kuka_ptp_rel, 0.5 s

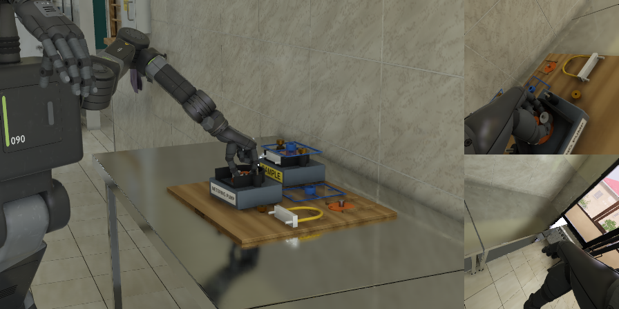R joints 113 42 -66 97 -99 105 -129, 461 -197 452, 0 0 -100, 100 0 0, 96, tips 15 -12 123, 21 106 124, 4 106 125, -13 107 122, -28 104 102. L joints 68 126 -98 130 36 -43 77, 208 569 92, 4 6 -100, -73 -68 -7, 12, tips 15 -28 124, 16 -65 125, 7 -45 63, -10 -42 56, -22 -41 51. Torso joints 360. Camera 1436 -937 616, -63 74 -23, 77 64 -2

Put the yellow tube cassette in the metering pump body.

L: PTP_REL {A1 -8.17, A2 4.98, A3 10.08, A4 -0.57, A5 13.53, A6 10.76, A7 -16.48}
L: GRIP(21.6)
L: SET_thumb({thumb_x 0.0, thumb_y 5.8, thumb_z -0.1})
L: SET_index({index_x 0.0, index_y -5.6, index_z -0.1})
L: SET_middle({middle_x 0.0, middle_y 1.4, middle_z 9.9})
L: SET_ring({ring_x 0.2, ring_y 2.1, ring_z 8.0})
L: SET_little({little_x -0.2, little_y 0.8, little_z 3.8})
